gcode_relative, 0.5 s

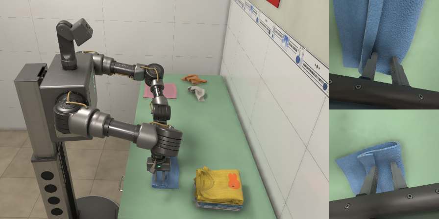R 429 -187 800, 5 -1 -100, -98 21 -5, 28. L 458 -29 799, 5 -1 -100, -98 21 -5, 28. Base. Camera 283 -1192 1838, 13 84 -53, 99 -14 3

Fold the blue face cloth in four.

T1 G91 G1 X11.3 Y-2.9 Z0.2 A0.3 B0.2 C0.0 S48.1
T2 G91 G1 X11.8 Y-2.1 Z1.0 A0.0 B0.0 C0.0 S47.9
